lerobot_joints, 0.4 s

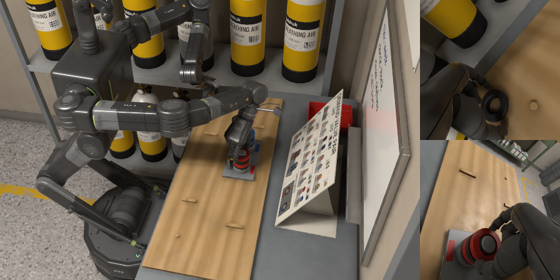R joints 97 1 -103 51 88 -116 159, 544 -97 922, 1 0 -100, -38 -93 0, 32, tips 15 14 124, 15 78 125, 6 45 62, -10 43 56, -22 42 51. L joints 105 42 -126 131 66 -99 164, 349 258 849, 0 0 -100, -31 -95 0, 46, tips 15 -5 124, 15 -88 125, 7 -44 74, -10 -40 66, -21 -39 60. Torso joints 267. Base. Camera 734 -1142 2049, -20 68 -70, 97 23 -5
{"right_j1.pos": 96.6, "right_j2.pos": 1.0, "right_j3.pos": -103.2, "right_j4.pos": 51.4, "right_j5.pos": 88.1, "right_j6.pos": -116.4, "right_j7.pos": 159.4, "right_grip.pos": 34, "right_thumb_x.pos": 15.0, "right_thumb_y.pos": 14.1, "right_thumb_z.pos": 124.0, "right_index_x.pos": 15.0, "right_index_y.pos": 77.8, "right_index_z.pos": 125.4, "right_middle_x.pos": 6.1, "right_middle_y.pos": 45.2, "right_middle_z.pos": 62.2, "right_ring_x.pos": -10.1, "right_ring_y.pos": 43.1, "right_ring_z.pos": 56.0, "right_little_x.pos": -21.9, "right_little_y.pos": 41.8, "right_little_z.pos": 51.2, "left_j1.pos": 104.9, "left_j2.pos": 42.2, "left_j3.pos": -125.8, "left_j4.pos": 131.4, "left_j5.pos": 65.9, "left_j6.pos": -98.9, "left_j7.pos": 163.5, "left_grip.pos": 47, "left_thumb_x.pos": 15.3, "left_thumb_y.pos": -5.4, "left_thumb_z.pos": 124.2, "left_index_x.pos": 15.4, "left_index_y.pos": -88.0, "left_index_z.pos": 125.1, "left_middle_x.pos": 6.5, "left_middle_y.pos": -44.0, "left_middle_z.pos": 73.7, "left_ring_x.pos": -10.1, "left_ring_y.pos": -40.2, "left_ring_z.pos": 65.9, "left_little_x.pos": -21.0, "left_little_y.pos": -38.7, "left_little_z.pos": 59.8, "t1.pos": 267.2, "forward.pos": 0.0, "left.pos": 0.0, "turn_left.pos": 0.0}

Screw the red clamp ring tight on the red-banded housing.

{"right_j1.pos": 98.6, "right_j2.pos": 0.5, "right_j3.pos": -107.6, "right_j4.pos": 52.4, "right_j5.pos": 91.2, "right_j6.pos": -114.0, "right_j7.pos": 157.2, "right_grip.pos": 33, "right_thumb_x.pos": 15.0, "right_thumb_y.pos": 13.1, "right_thumb_z.pos": 124.0, "right_index_x.pos": 15.0, "right_index_y.pos": 78.9, "right_index_z.pos": 125.4, "right_middle_x.pos": 6.1, "right_middle_y.pos": 44.8, "right_middle_z.pos": 62.6, "right_ring_x.pos": -10.4, "right_ring_y.pos": 42.5, "right_ring_z.pos": 56.2, "right_little_x.pos": -21.5, "right_little_y.pos": 41.8, "right_little_z.pos": 51.3, "left_j1.pos": 105.0, "left_j2.pos": 42.3, "left_j3.pos": -125.8, "left_j4.pos": 131.4, "left_j5.pos": 66.0, "left_j6.pos": -98.9, "left_j7.pos": 163.5, "left_grip.pos": 47, "left_thumb_x.pos": 15.5, "left_thumb_y.pos": -5.7, "left_thumb_z.pos": 124.2, "left_index_x.pos": 15.5, "left_index_y.pos": -87.9, "left_index_z.pos": 125.1, "left_middle_x.pos": 6.5, "left_middle_y.pos": -44.0, "left_middle_z.pos": 73.8, "left_ring_x.pos": -10.2, "left_ring_y.pos": -40.0, "left_ring_z.pos": 65.2, "left_little_x.pos": -20.7, "left_little_y.pos": -38.6, "left_little_z.pos": 59.9, "t1.pos": 266.8, "forward.pos": 0.0, "left.pos": 0.0, "turn_left.pos": 0.0}
